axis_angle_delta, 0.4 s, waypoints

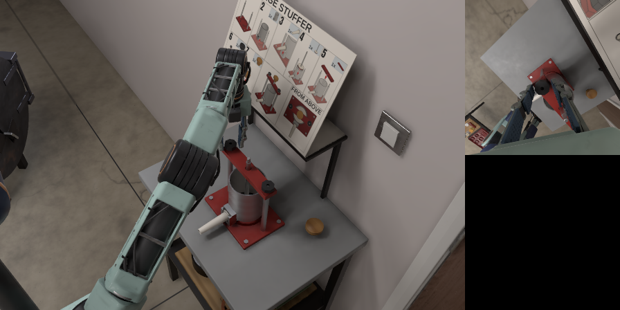R 556 329 246, 0 0 -100, 92 -38 0, 44. Base. Camera 62 -400 1224, 37 53 -76, 83 -56 1

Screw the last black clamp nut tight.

position: 0.0 0.0 -0.1; rotation: -0.01 0.00 1.00 52.5
base: 0.0 0.0 0.0
